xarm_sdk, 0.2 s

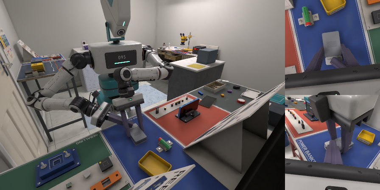R 482 -106 37, 56 75 -35, 81 -59 2, 0. L 520 -99 24, 35 2 -93, 3 -100 -1, 55. Base. Camera 939 -284 457, -78 41 -48, 48 88 -1
right.set_servo_cartesian([482.4, -106.0, 37.4, 177.0, -69.5, 56.4])
right.set_gripper_position(0)
left.set_servo_cartesian([519.5, -99.3, 23.6, -179.4, -20.8, 1.8])
left.set_gripper_position(367)
base.move(0.0, 0.0, 0.0)

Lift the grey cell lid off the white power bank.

right.set_servo_cartesian([480.3, -107.8, 15.0, 179.8, -65.9, 54.1])
left.set_servo_cartesian([521.5, -99.6, 24.0, -180.1, -20.5, 2.0])
left.set_gripper_position(303)
base.move(0.1, 0.0, 0.0)
